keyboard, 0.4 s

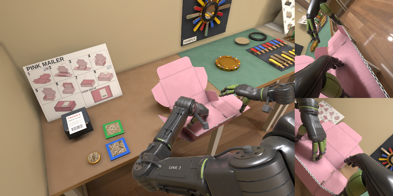R 350 709 666, -32 91 25, -69 -40 60, 96, tips 14 -13 123, 21 105 124, 4 106 125, -13 107 121, -28 105 102. L 180 769 605, -11 98 14, -83 -2 -56, 96, tips 15 12 123, 20 -101 125, 4 -107 125, -12 -107 122, -28 -105 102. Base. Camera 786, -5 70 71, 100 8 0

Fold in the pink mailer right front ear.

R> a50 r9 s3 k9 e3 l1 thumb 1 1 0 L> x10 index 1 0 0 middle 0 1 0
